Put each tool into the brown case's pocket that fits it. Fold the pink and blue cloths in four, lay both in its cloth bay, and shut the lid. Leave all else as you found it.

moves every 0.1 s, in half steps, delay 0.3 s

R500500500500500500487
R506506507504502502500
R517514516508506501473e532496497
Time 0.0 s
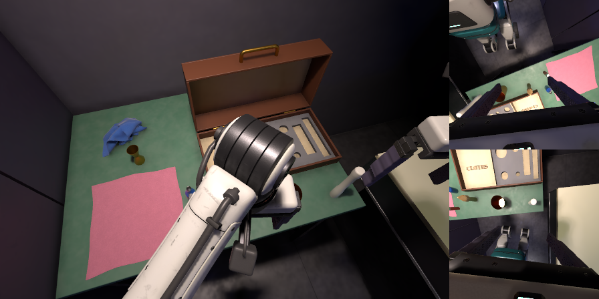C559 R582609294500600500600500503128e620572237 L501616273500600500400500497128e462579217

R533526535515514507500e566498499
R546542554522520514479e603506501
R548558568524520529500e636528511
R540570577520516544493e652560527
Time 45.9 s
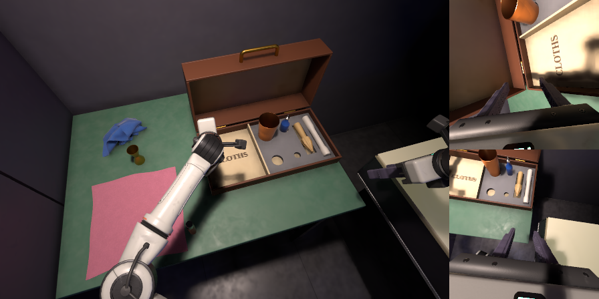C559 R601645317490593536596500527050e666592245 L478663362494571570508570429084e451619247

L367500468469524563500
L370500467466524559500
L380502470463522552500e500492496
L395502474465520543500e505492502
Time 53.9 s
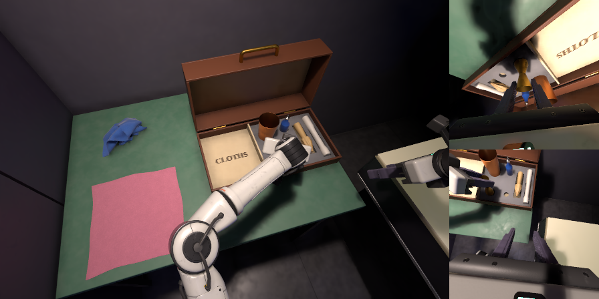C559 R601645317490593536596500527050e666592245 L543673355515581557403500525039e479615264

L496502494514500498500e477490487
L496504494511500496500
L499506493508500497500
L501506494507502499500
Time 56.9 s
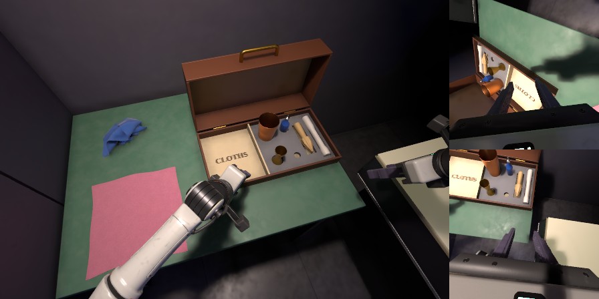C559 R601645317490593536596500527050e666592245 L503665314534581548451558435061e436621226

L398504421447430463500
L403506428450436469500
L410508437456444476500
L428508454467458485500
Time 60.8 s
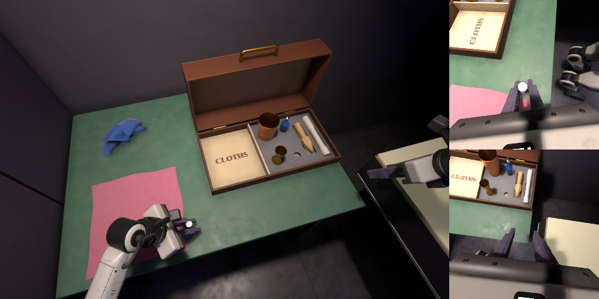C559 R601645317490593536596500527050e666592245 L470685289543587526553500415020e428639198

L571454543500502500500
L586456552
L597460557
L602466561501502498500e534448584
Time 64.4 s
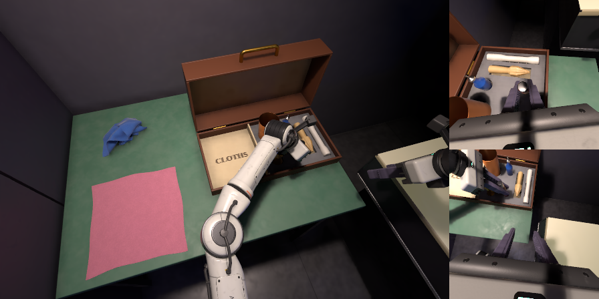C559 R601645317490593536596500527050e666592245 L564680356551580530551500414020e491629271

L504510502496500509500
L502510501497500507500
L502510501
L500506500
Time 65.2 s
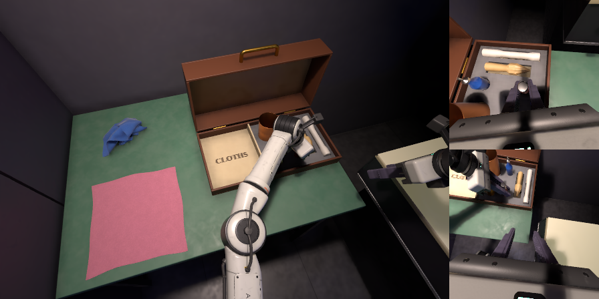C559 R601645317490593536596500527050e666592245 L565683357543587525551500414020e503629272

hold
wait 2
R496502498498504504497 L500496500
R487506494497512507500 L496488498
R478512490496522514500 L488474492499498502500
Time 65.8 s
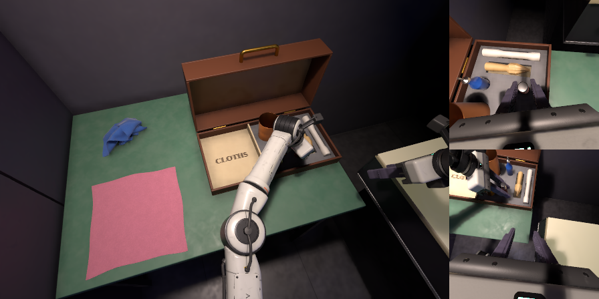C559 R601645317490593536596500527050e666592245 L565683357543587525551500414035e503629272

R468516483494534519500 L474454486496494505500
R460520477489542524497 L459432479493486510500
R448524474488552527500 L443418470488474517500
R441528471484558530500e477486503 L427416462482462520500
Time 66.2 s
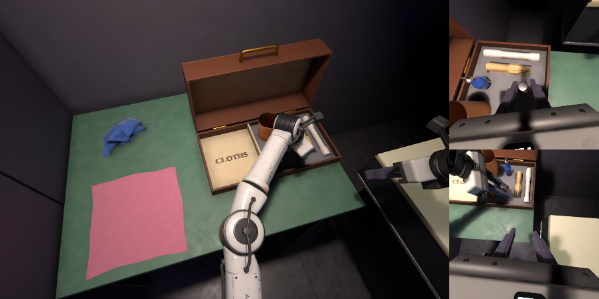C559 R598647315488593535598506518047e665592245 L564681356542587525551500414035e501627272

R438530467481564533500e473484501 L414430457478446521500
R438532467479566532496e472486505 L408452452478432519500
R436532467475568530500e468486507 L400480450483420512500
R434532466473568530500e464486506 L392502449489408506500e425456462
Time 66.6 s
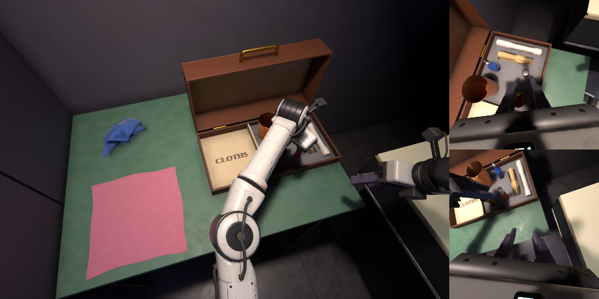C559 R588652310483593532595525480044e662590246 L552664350528593524567500425035e498615268

R436532467473568530500e461486504 L386520446493402501500e420462455
R438530467472568527495e458486505 L389528445496398500500
R436530467470566524500e453486507 L387532444498396499500
R436530467469566521500e449486506 L388532442498398499500
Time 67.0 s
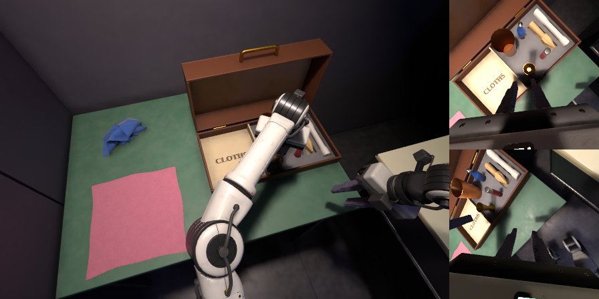C559 R574659303476594526564535432040e654586247 L530658340506597522597500475035e487604261

R440530468469564519500e450488504 L389532439496400498500e443500465
R447528472473560516500 L398532439496408498500e443514472
R454524475476552513500 L411532440495420498500e443522472
R462518478480542511500 L427528447495436498500e447528476
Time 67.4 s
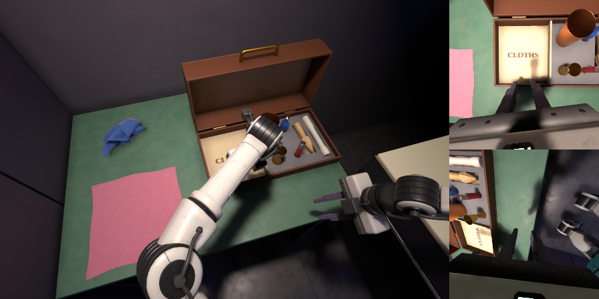C559 R560666295471594519516524404035e644583248 L505665327490598519587499549035e471598251

R470514484483532508500 L449522462496458498500
R478510490487522505500 L471514476498476499500
R491506496 L487506490498490499500
hold
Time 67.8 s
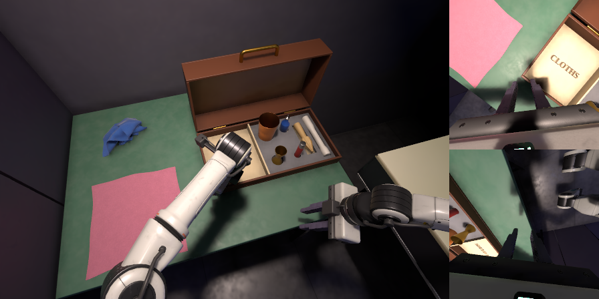C559 R550671290468594513476506403035e634581249 L486672315484598508544499590035e458603245

hold
hold
B500500502
B500500510
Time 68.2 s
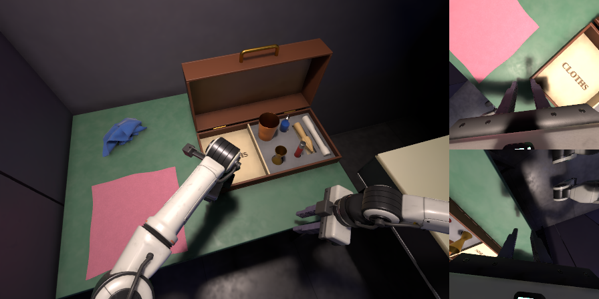C559 R547673288467594511466499406035e631581249 L482674312484599506534500594035e455604243

B500500523
R498500499 L498500499 B500500537
B500500548
R498500499 L499500497 B500500558
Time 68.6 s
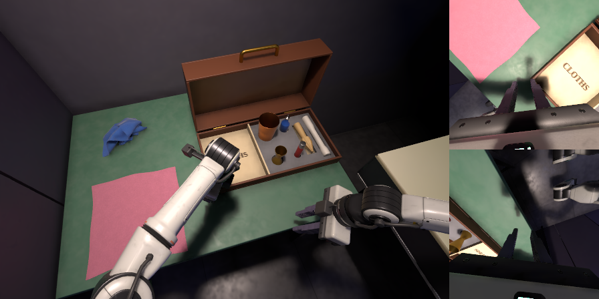C559 R546673288467594511467499405035e630581250 L480674311484598505533500594035e455604242

R498500499 L499500497500498500500 B500500566
B500500572
B500500575
B500500575
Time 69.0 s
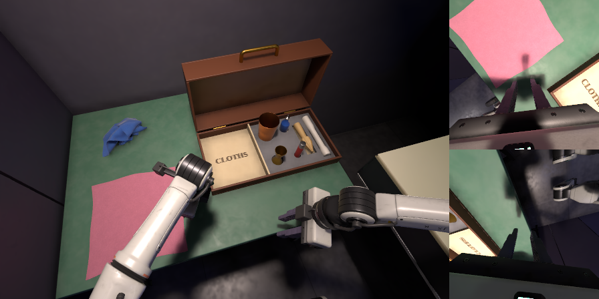C559 R532673284466594506481499402035e621581258 L464674298483598503519500598035e448604225

B500500572
B500500567
B500500560
B500500550
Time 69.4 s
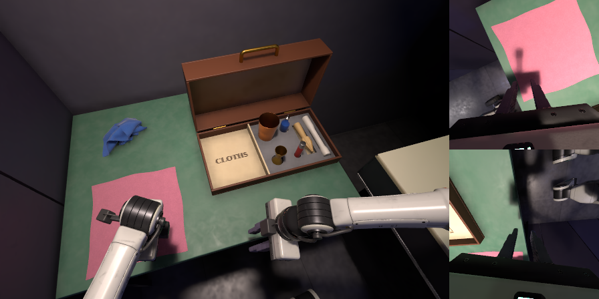C559 R510673274466594498503499400035e603581269 L441674272483599499496500600035e441604198

B500500539
B500500526
R502500501 L501500503 B500500513
B504500503
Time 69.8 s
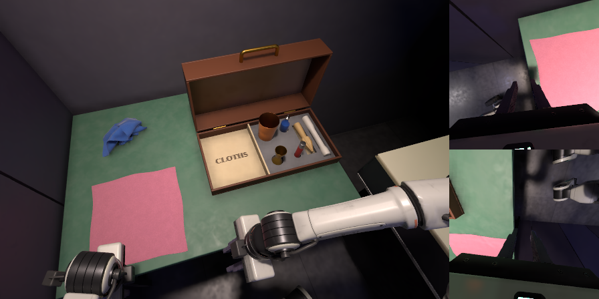C559 R495673262467594492521500402035e587581274 L427674247483599496478500598035e441604175

R501500503 L501500503 B515500500
L499500502500502500500 B529500501
R498502504 B541500502
B551500502
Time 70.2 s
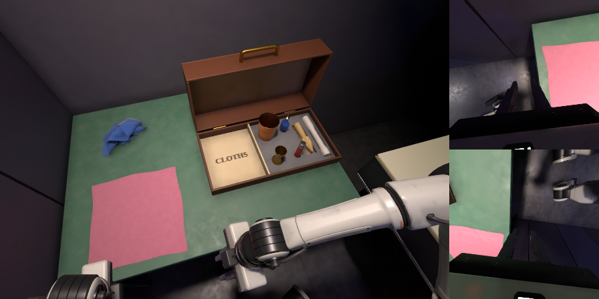C559 R491672259467594491526500404035e582581275 L424673241483599495473500596035e442604169

B558500502
L499502502 B562500502
B562500503
B560500503
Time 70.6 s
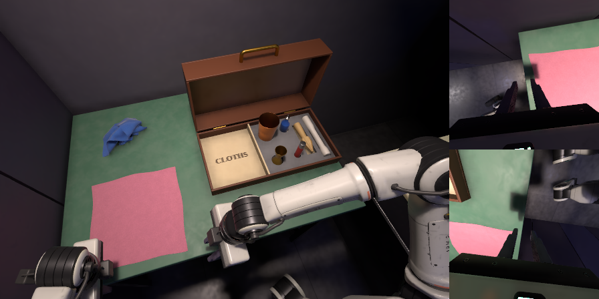C559 R481672272467594491527500404035e572581288 L414673253483598496474500596035e432604182

B554500502
B546500501
B535500501
B523500501
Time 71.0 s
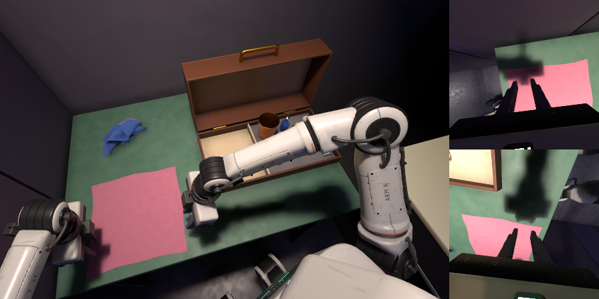C559 R464673293467594490528499404035e555581310 L397674274484599495473500596035e416604202

B510500501
hold
hold
hold
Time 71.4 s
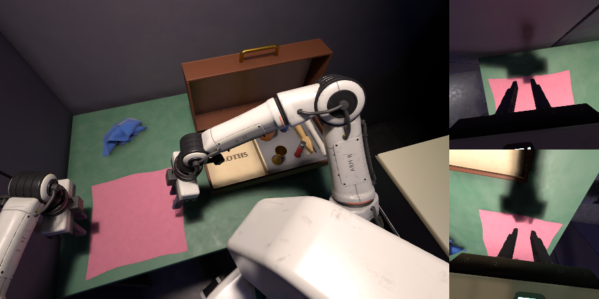C559 R454673306467594490528499404035e545581323 L387674287484599495472500596035e406604215

hold
hold
hold
R498516504 L498516504
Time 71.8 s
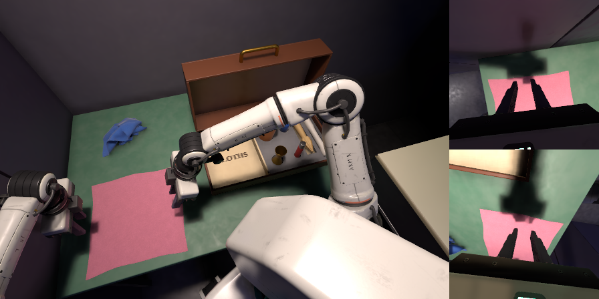C559 R454672306467594490528499404035e545581323 L387674287483599495472500596035e406604215

R498534505 L494532508
R496554509 L492554514
R495566511 L491564516500498500500
R499562508502498501500 L492560512
R500546504 L495544506e487532505
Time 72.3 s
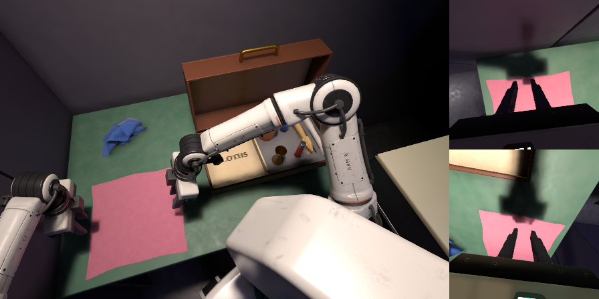C559 R453676307467594490528499404035e543582324 L387677288484599495472500596035e405605216

R499528502500500500500 L497528501
R498518499 L500518500
hold
hold
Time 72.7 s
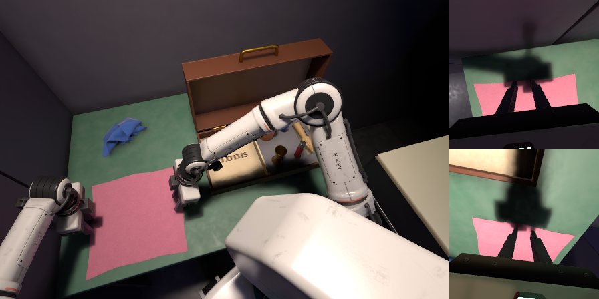C559 R453688308467594490529500404035e538586326 L385689290484599495472500596035e403611220

hold
hold
hold
R499502502 L498504499
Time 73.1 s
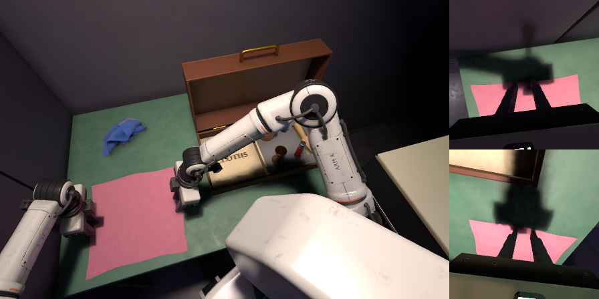C559 R453691308467594490529500404035e537587326 L385691290484599495471500596035e403613220

L498508499
R500504500 L498510499
R499502497500500500489 L498508499500500500490
L499510497500500500490
R499502497500500500490 L499510497500500500490
R499504497 L500510496
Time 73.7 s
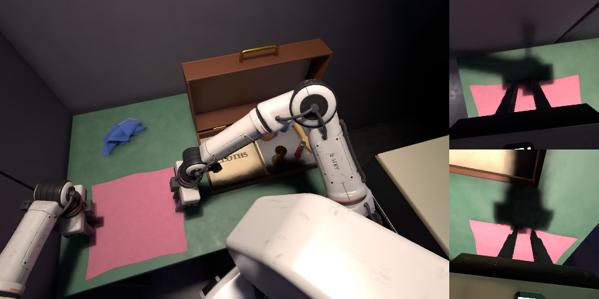C559 R453691308467594490529500404035e537587326 L385692290484599495471500596035e402613219

R499506497501500498490
R499508497501500498490 L500510496500500500490
R500508496500500500490 L499510493498500499490
R500508496500500500490 L499512493498500499490
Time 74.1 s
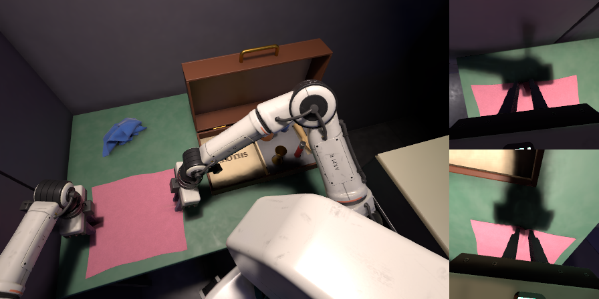C559 R453691308467594490529500404024e537587326 L385692290483599496472500596026e402613219

R502508496498500499493 L500510496500500500491
R501508498499500497493 L500510496500500500492
R501508498499500497492
R501508498500500500495 L499510497498500499495
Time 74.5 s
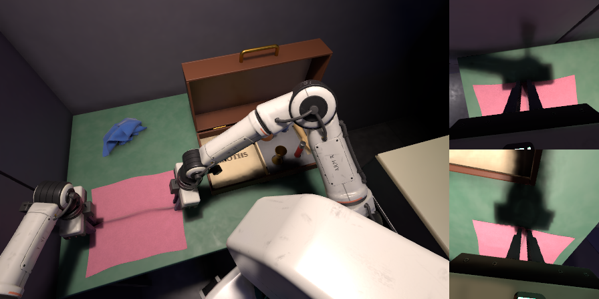C559 R452691307467594491528501404014e536586325 L385692289484599496472500596015e402613218

hold
hold
R503498499499498497500 L499500497497500501500
R504486500498498495500 L501488498
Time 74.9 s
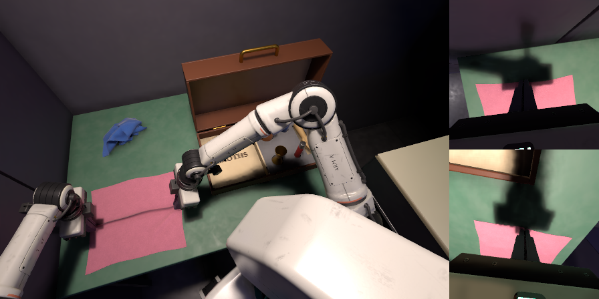C559 R452691307467594490528500404002e536587325 L385692289484599496472499596002e402613218

R504468500495500496500 L501468498
R507450499494500499500 L503450499499498502500
R511436494494498499500 L506436496501498503500
R516428490492498499500 L512428492500500504500
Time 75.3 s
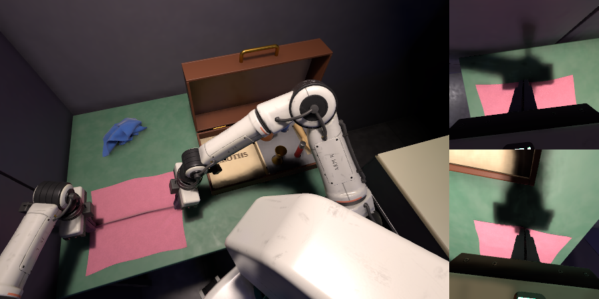C559 R453690307468594490529499404002e537587326 L385691289483598495472500596002e402613218

R519422487490498498500 L516420485500500504500
R524418485487498499500 L521418483501498503500
R529422480487498499500 L526422481501498503500
R534430474488498497500e540488498 L530428476500498504500e516468474
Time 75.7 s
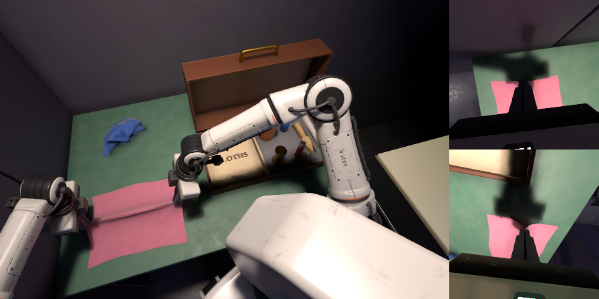C559 R455677306469594485530494405002e544585328 L387678288482598496471499596002e404608216

R540438470488498497500e541488497 L536438468502500505500e516470470
R546448466488498497500e541492501 L543450464
R545464470488498497500e538496504 L541466468501498503500
R537480477491498496500 L533480475
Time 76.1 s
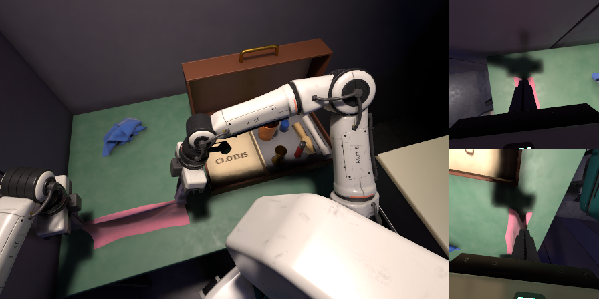C559 R461660301469592476531486406002e554582330 L393661284479598497470497595002e407602211

R526504492493498497500 L520502489496498500500
R513522506495498496500 L510522502493498501500
R501536522 L498538519491498500500
R493546534 L489548530491498500500
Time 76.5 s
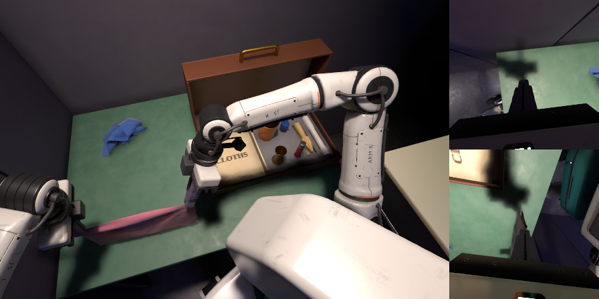C559 R470652295471590469532478408002e562581330 L401653277477597498470494595002e409598204

R488550545501500498500 L485550542491500500500
R487550553 L484550550493500501500
R486548560503502497500 L482548555493500501500
R483548562e480522515 L478548558493500501500
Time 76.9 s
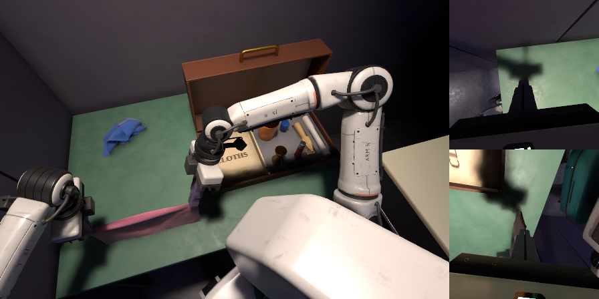C559 R471658299473590467532476408002e562585334 L402659280477597492469500595002e409599211

R483550562 L478550558493498501500
R484550563503500499500 L481552557491498500500
R485552561 L481552557491500500500
R485552561503500497500 L481552557492500503500
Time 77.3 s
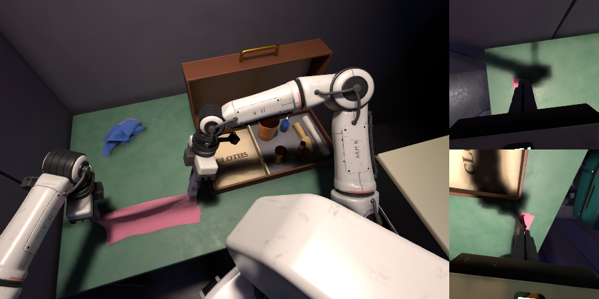C559 R467668310473591468531476408002e558590338 L399669292478597487469506595002e410602226

R485552557 L481550553492500503500
R487548553 L483548547493500501500
R490542542503502499500 L485542537493500501500
R494536532 L489536528495500502500
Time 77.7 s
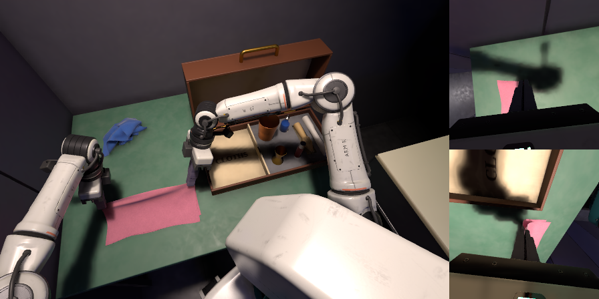C559 R464677321474591468531477408002e554598343 L396678303479596481468512594002e413609243

R497526521 L493524516495500502500
R499516513 L492516507
R499508506
hold
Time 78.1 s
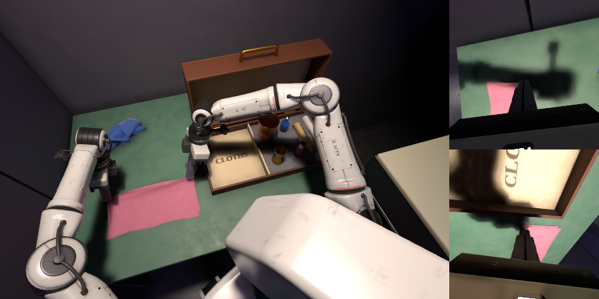C559 R461687332474592469530477407002e550604346 L393688313480595475468518593002e419617256

L496504500
hold
hold
hold
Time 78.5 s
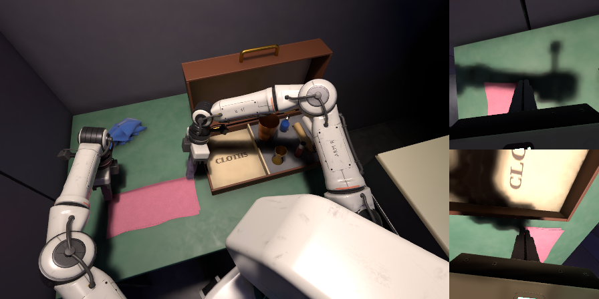C559 R461689333474592469530477407002e550605346 L393690314479594474468519593002e420619258

R501502503501500498528 L496500498499500502528
R501500503 L496498498
hold
R501500503 L496500498
R499490502e497488492 L498490499
R498476499e500482491 L500478500
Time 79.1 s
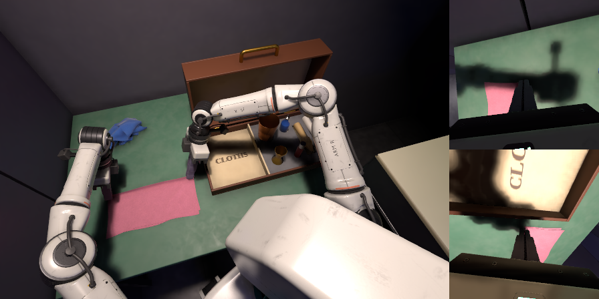C559 R461689333475592470530477407002e550605346 L393689314479594474468519593002e420619258

R495458491502502501500 L507464503501504494500
R491450481502504501500 L515460505499512487500
R485458456502508501500 L532470508500530476500
R477476435500514504503 L550486510500550467503
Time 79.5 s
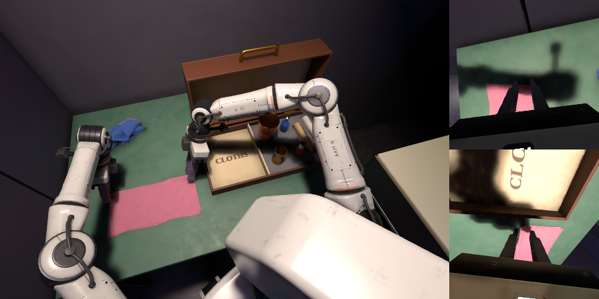C559 R461686333475592470530478407030e550603345 L392687314479594474468519593030e421618258

R464496420501522512500 L567502513501570463500
R451510414503526521500 L579510518502586461500
R438510415507522527500e471446438 L586506519503596464500
R429502424513514530500 L586498519504596467500
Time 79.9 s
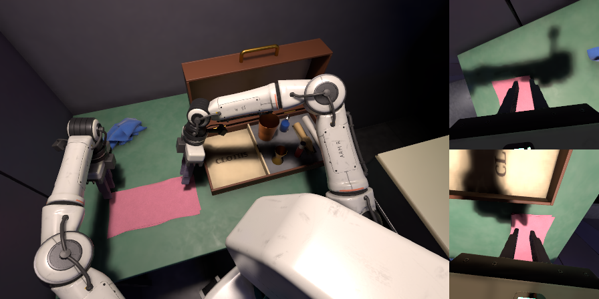C559 R458678324471592473524479405030e550596341 L399681315489597477492522597030e421616257

R426498431517500525500 L578494511503588469500
R429498439517488516500 L568496505500576471500e510502511
R446500456512484508500 L548498500497554479500
R464498473507488503500 L530496496496532485500
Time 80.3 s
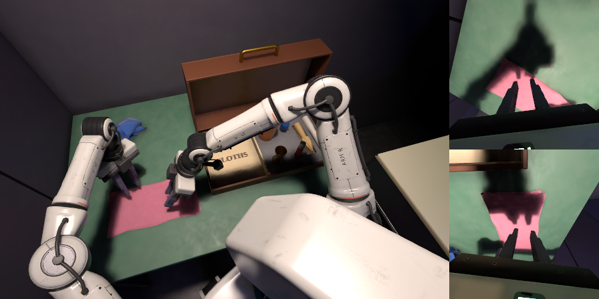C559 R445679307452586484512488401033e543585328 L417682319501598482561514578033e420617257

R482498485504492502500 L517498497498514490500
R493500492 L505498498500504496500
hold
hold
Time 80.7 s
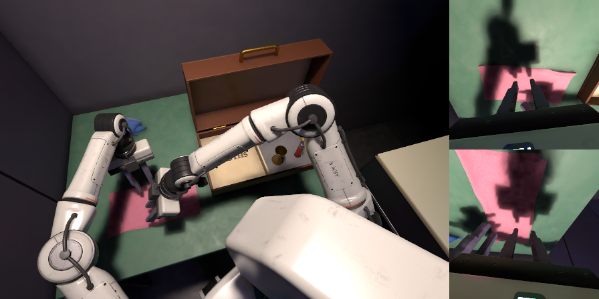C559 R433679297447584487521499402033e532584318 L428681319509597478589502545033e422618259

hold
hold
R501512503501500503503 L501510507
R502524505500502504500 L503520517502500501500
R502530505 L505532522
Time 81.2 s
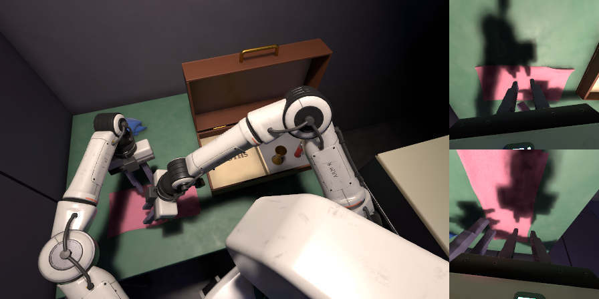C559 R432679296447584487523499403033e531585318 L429680319511597478590500544033e422618259

R503532503 L503536521
R503532503 L502534514
R501528503 L502528505
R502522501 L499518502
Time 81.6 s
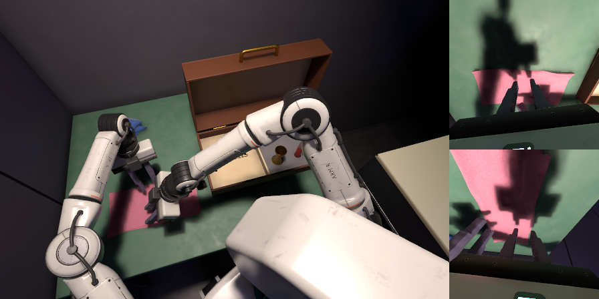C559 R433683296445583488522500402036e530585318 L429684322510597478590500544033e423621262

R500514500 L498512499
L500506500
R500502500
hold
